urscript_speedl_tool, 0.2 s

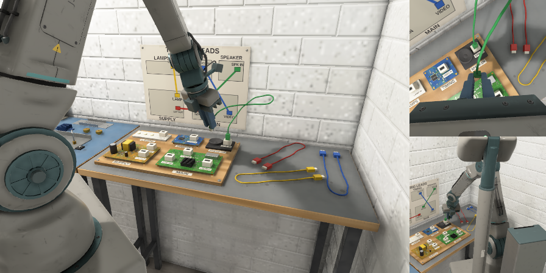R 14 282 748, 28 91 29, 70 1 -71, 14. Base. Camera 1204, 0 40 92, 100 1 0

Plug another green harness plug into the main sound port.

speedl(in_tool([-0.066, -0.057, -0.017, 0.28, 0.48, -0.76]), a=5)
rq_move(255)
set_base([0.000, 0.000, 0.00])
